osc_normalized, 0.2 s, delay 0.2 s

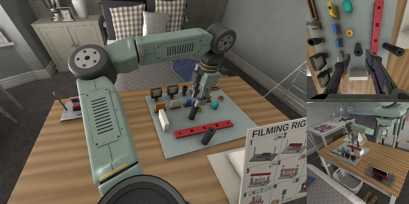R 585 -284 147, 0 0 -100, -100 -2 0, 41. Base. Head -12 46. Camera 235 -16 531, 68 -14 -72, -20 -98 0

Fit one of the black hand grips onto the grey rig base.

[-0.007, -0.013, -0.121, 0.000, 0.000, 0.000, 0.31, 0.000, 0.002, 0.000, 0.000, 0.000]
